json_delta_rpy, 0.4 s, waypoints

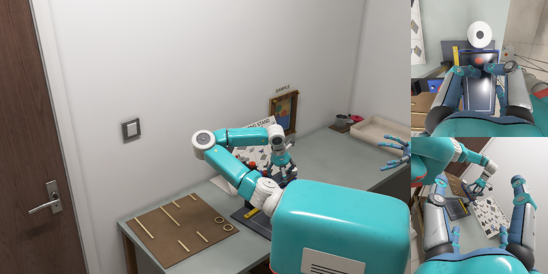R 391 -107 404, -28 96 -7, 96 28 1, 126, tips 0 -73 123, 72 0 123, 0 72 123, -72 0 123. L 350 272 250, 25 -14 -96, 34 -91 23, 62, tips 0 19 120, 6 0 116, 0 -56 123, -55 0 123. Base. Camera -1184 -44 1253, 81 36 -47, 39 -92 -3

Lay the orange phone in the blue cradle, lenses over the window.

{"right": {"position": {"x": -0.5, "y": 0.1, "z": 0.2}, "rotation": {"roll": 0.0, "pitch": -0.1, "yaw": 0.0}}, "left": {"position": {"x": 1.1, "y": -0.7, "z": -3.6}, "rotation": {"roll": 4.4, "pitch": -1.8, "yaw": 0.3}, "grip": 0.37, "thumb": {"thumb_x": 0.0, "thumb_y": -0.4, "thumb_z": -0.2}, "index": {"index_x": 0.1, "index_y": 0.0, "index_z": 0.0}, "middle": {"middle_x": 0.0, "middle_y": 17.8, "middle_z": -0.1}, "ring": {"ring_x": 17.5, "ring_y": 0.0, "ring_z": -0.3}}, "base": {"forward": -0.1, "left": 0.0, "turn_left": 0.0}}
